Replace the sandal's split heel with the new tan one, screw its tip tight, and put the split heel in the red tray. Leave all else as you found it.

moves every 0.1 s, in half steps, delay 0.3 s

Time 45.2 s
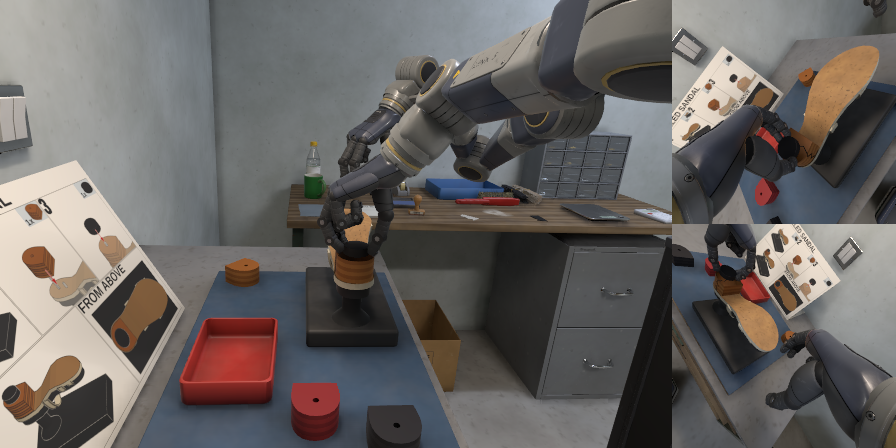C518 R519546459500600500415500447069t515505625i524589625m506589625r490540567l479539560e590542511 L510557393501600500596499473031t515477624i524430625m506431625r490458556l478458551e544490306

L502498497500392500500e485492604
L502498497498390499500e496484600
L502498497498390499500e508468596
L502494497500390500500e515466586
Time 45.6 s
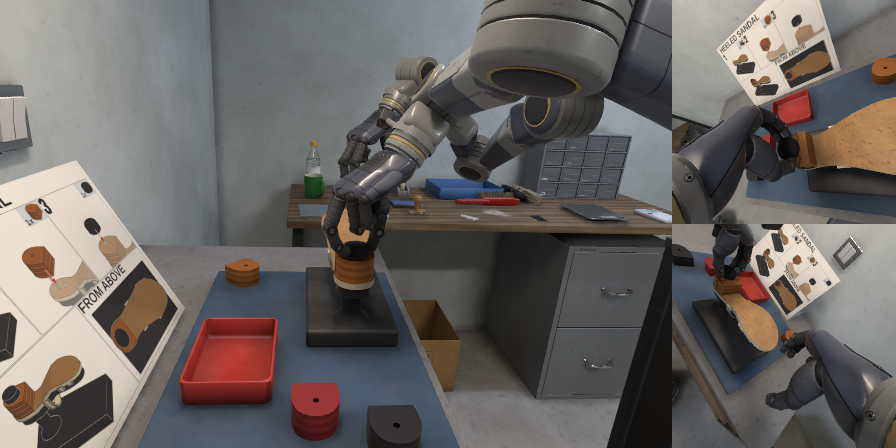C518 R520546459500600500415500447069t515505625i524589625m506589625r490540567l479539560e590541511 L510557393500600501580500560031t514477624i524431625m506431625r490458556l478458551e536490333

L502492497500390500500e513486572
L502492497500412500500e508498552
L503490500500456500500e508494527
L503484500e507488510
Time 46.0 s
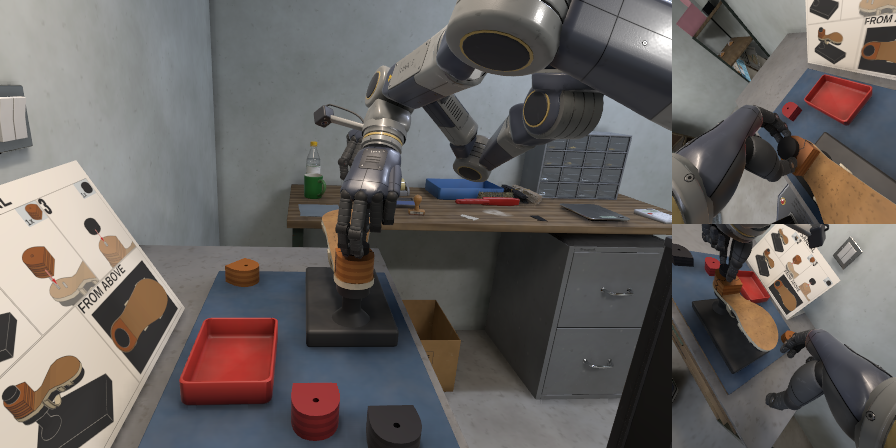C518 R520546459500600500415500447069t515505625i524589625m506589625r490540567l479539560e590541511 L510556393500600500509500600031t515477624i524431625m506431625r490458556l478458551e538485351

L504480498
L504482498
hold
hold
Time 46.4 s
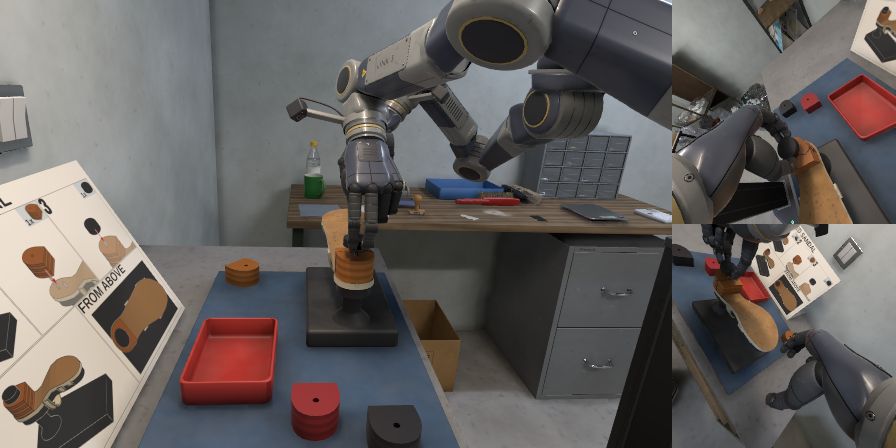C518 R519547459500600500415500447069t515505625i524589625m506589625r490540567l479539560e590541511 L510554393500600499489500599031t515477624i524431625m506431625r490458556l478458551e539483354

hold
hold
L504498483500504500500
R503498495 L510496465500506500500
R500498483500502500500 L516494443500512500500
